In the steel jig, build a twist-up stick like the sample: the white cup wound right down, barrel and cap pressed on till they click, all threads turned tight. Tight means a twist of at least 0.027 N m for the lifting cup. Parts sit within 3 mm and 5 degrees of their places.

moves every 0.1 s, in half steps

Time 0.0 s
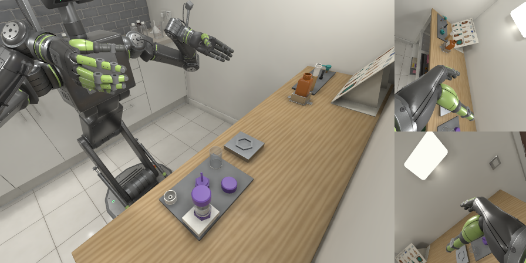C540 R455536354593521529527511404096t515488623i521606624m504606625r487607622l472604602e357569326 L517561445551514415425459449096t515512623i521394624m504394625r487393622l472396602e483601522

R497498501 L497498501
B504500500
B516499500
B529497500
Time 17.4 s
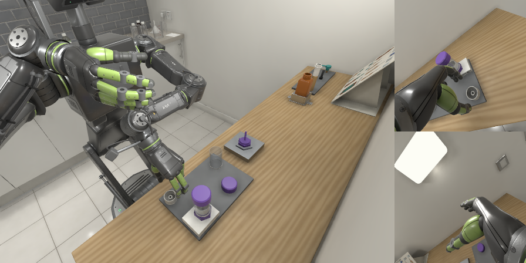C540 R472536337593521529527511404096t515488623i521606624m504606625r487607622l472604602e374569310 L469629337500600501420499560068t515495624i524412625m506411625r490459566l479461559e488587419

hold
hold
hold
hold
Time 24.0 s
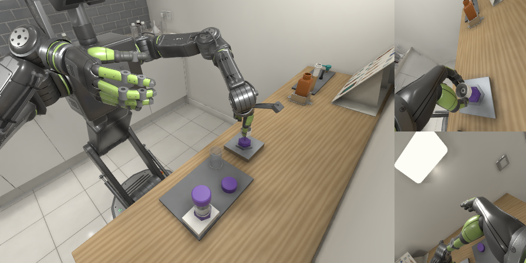C540 R472536338593521529527511404096t515488623i521606624m504606625r487607622l472604602e374569310 L538622395500600500467499405034t515479624i523430625m506431625r490457555l478458551e507555440

L501498503500522500500
L501498503500542500500
L501498503500562500500
L501500503500580500500e514472550
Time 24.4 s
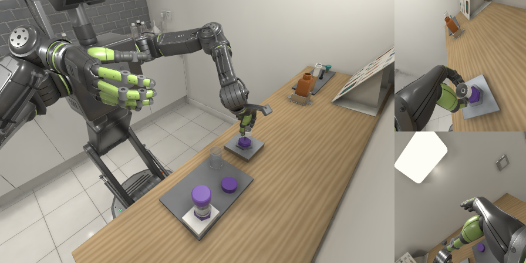C540 R472536337593521529527511404096t515488623i521606624m504606625r487607622l472604602e374569310 L539622395500600500435500424034t515479624i523430625m506431625r490457555l478458551e509552446

L501500503497592501500
L501500503497598501500
L501500503499598502500t501488498e513484577
L499500502499598502500
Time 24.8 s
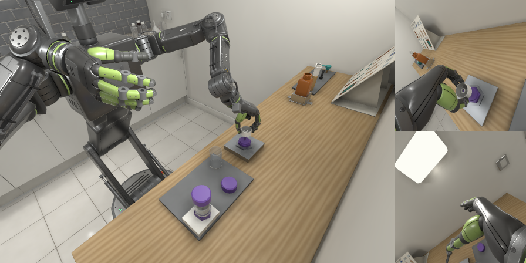C540 R472536338593521529527511404096t515488623i521606624m504606625r487607622l472604602e374569310 L539623395499600500401499489034t515479624i523430625m506431625r490457555l478458551e512547462

L500500500499598502500
L500502500499598502500e504504577
L500502500497596501500
L498500499497588501500
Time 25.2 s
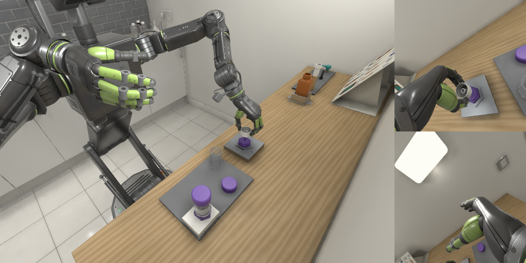C540 R472536338593521529527511404096t515488623i521606624m504606625r487607622l472604602e374569310 L539623395500600500419499558034t515480624i523430625m506431625r490457555l478458551e513548479

L497500501499578502500
L497500501499572502500e499506524
L498500499498566499500
L498500499498562499500e505536512
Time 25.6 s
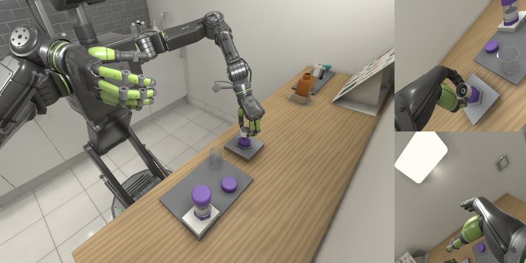C540 R472536338593522529527511404096t515488623i521606624m504606625r487607622l472604602e374569310 L539623394500600500459500591034t515480624i523430625m506431625r490457555l478458551e513550486

L498500499500562500500e507560513
L497500501500566500500e508574502
L497500501499570502500e508576489
Re502500501 L497500501500574500500e505570469
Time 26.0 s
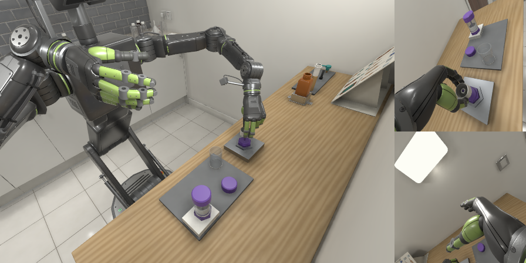C540 R472536338593522528527511404096t515488623i521606624m504606625r487607622l472604602e374569310 L539624394500600501515499599034t515480624i523430625m506431625r490457555l478458551e515568485

L496500500498588499500
L496498500498596499500
L496498498498600499500
L496498500500596500500
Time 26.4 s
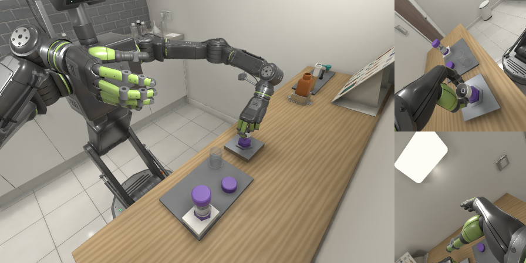C540 R472536338593522528527511404096t515488623i521606624m504606625r487607622l472604602e374569310 L539624394500600500571500570034t515480624i523430625m506431625r490457555l478458551e515572471

L496498500500582500500
L496498500500560500500e481490411
L496496503501530498500
hold
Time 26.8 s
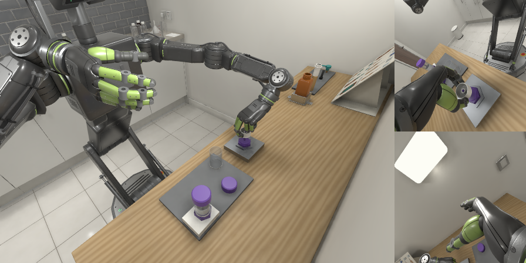C540 R472536337593521529527511404096t515488623i521606624m504606625r487607622l472604602e374569310 L538624394500600500591500541034t515480624i523430625m506431625r490457555l478458551e513572455

L498496504501502498500
L499496502
hold
hold
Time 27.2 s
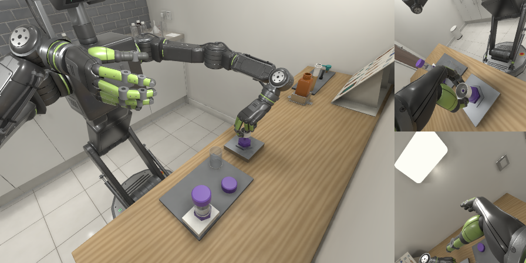C540 R472536338593522529527511404096t515488623i521606624m504606625r487607622l472604602e374569310 L539624394500600500592500540034t515480624i523430625m506431625r490457555l478458551e512571454

L499498502500498500500t500492499i500506499m500502500
L498498504500496500500t500498500i500501500m500501500
L500498504500488500500t500501500i500498500m500499500
L500498504500478500500t500503500i499496500m500496500
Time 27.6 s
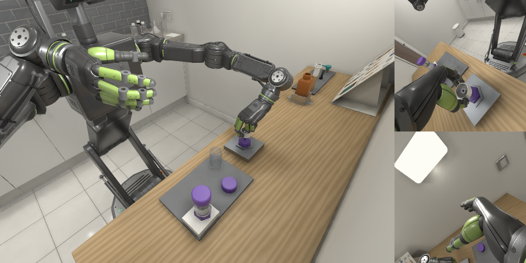C540 R472536338593521529527511404096t515488623i521606624m504606625r487607622l472604602e374569310 L539624394500600500589500546037t515481624i524428626m506430625r490457555l478458551e513572456

L500498504501454498500t500506500i499492500m500492500r500500501l500500501
L500498504501432498500t500507500i500492500m500491500r500501504l500502504e512498588
L500498504498414499500t501503500r500503505l501503504
L498498504498406499500r500502506l501501503e503486601
